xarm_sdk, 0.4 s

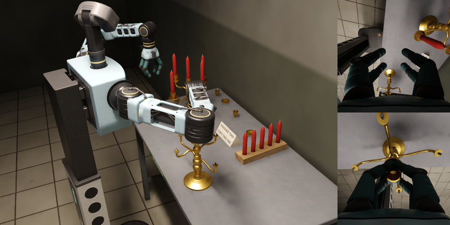R 347 -224 1008, 0 0 -100, -19 -98 0, 0, tips 19 -5 130, 19 7 130, -19 8 130, -19 -8 129. L 381 218 1140, 0 0 -100, 100 2 0, 32, tips 18 24 131, 19 -24 131, -19 -24 131, -19 24 131. Base. Camera -322 -1250 1828, 41 77 -50, 86 -50 -7
right.set_servo_cartesian([347.5, -223.8, 1007.9, -179.9, 0.2, -11.0])
right.set_gripper_position(0)
right.move_thumb(19.4, -4.9, 130.2)
right.move_index(18.6, 6.8, 130.3)
right.move_middle(-18.6, 7.8, 130.0)
right.move_ring(-18.6, -8.3, 129.4)
left.set_servo_cartesian([381.3, 217.6, 1140.0, -179.9, 0.0, 91.0])
left.set_gripper_position(243)
left.move_thumb(18.3, 23.9, 131.2)
left.move_index(18.6, -24.3, 131.2)
left.move_middle(-18.6, -24.1, 131.0)
left.move_ring(-18.6, 24.2, 131.2)
base.move(0.0, 0.0, 0.0)

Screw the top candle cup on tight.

right.set_servo_cartesian([349.1, -224.2, 1009.0, -179.9, 0.3, 27.7])
right.set_gripper_position(181)
right.move_thumb(18.2, -19.6, 131.3)
right.move_index(18.6, 19.8, 131.2)
right.move_middle(-18.6, 20.5, 131.0)
right.move_ring(-18.6, -21.3, 131.9)
left.set_servo_cartesian([381.6, 217.2, 1139.9, -179.9, 0.0, 91.0])
left.set_gripper_position(244)
left.move_thumb(18.5, 24.4, 130.9)
left.move_index(18.6, -24.5, 131.5)
left.move_middle(-18.6, -24.8, 131.1)
left.move_ring(-18.6, 24.5, 130.8)
base.move(0.2, 0.1, 0.0)
